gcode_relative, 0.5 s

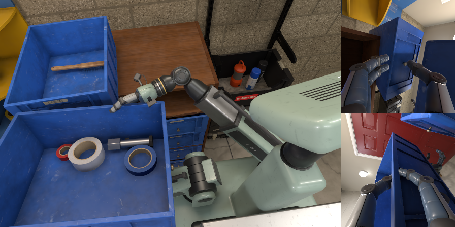R 234 433 1440, -32 93 -16, 32 -5 -94, 16, tips 0 -9 145, 12 8 146, -12 41 145. L 228 683 1181, 78 25 58, -61 9 78, 38, tips 0 28 146, 12 -27 146, -12 -27 146. Camera -186 284 2017, 55 -4 -84, -13 -99 -4

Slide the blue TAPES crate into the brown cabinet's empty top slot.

T1 G91 G1 X0.0 Y0.0 Z0.4 A0.0 B0.0 C0.0 S0.6
T2 G91 G1 X-33.4 Y15.5 Z50.4 A-1.4 B-11.1 C4.8 S38.4
